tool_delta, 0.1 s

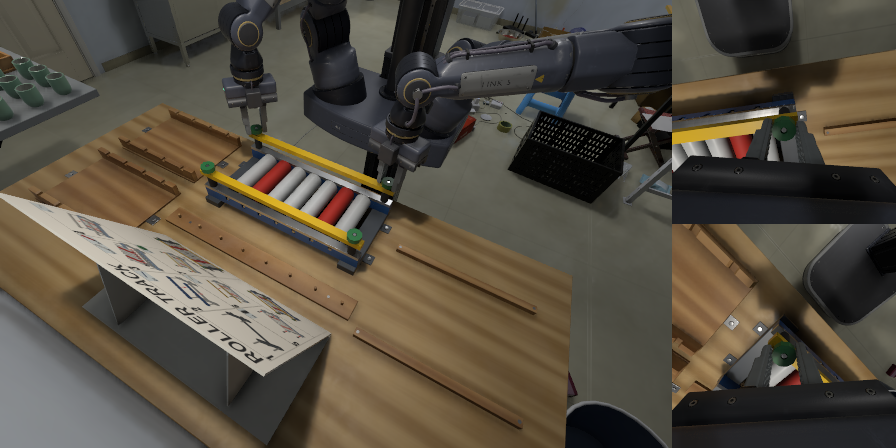R -169 461 674, 0 100 0, 93 0 36, 28. L 148 459 501, 0 100 0, 74 0 -67, 29. Camera 1372, 5 77 63, 100 -7 0

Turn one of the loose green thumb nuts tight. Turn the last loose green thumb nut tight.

R500500499500500464510 L501500500500500463515
